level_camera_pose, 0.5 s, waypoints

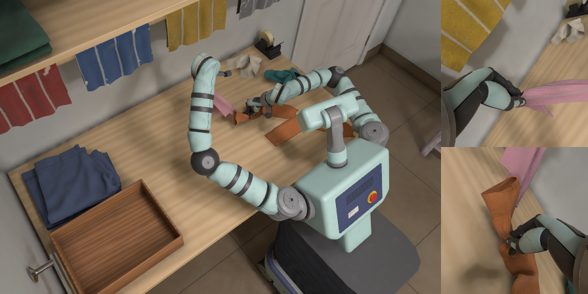R 152 1225 1000, -1 100 0, -83 -1 55, 0, tips 19 44 101, 20 55 108, 4 31 99. L -61 976 930, -1 100 0, 38 1 -93, 0, tips 15 -31 105, 18 -40 105, 4 -35 104. Base. Camera 2052, 1 83 56, 100 -2 0
R538806500499600500417499555000t500500500i500500500m500500500 L485744483499600500538501407000t500500500i500500500m500500500 B500500500

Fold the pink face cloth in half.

R538806500500600500417499555000t499523485i495463483m500499500 L485744482t502464480i495523485m501507494
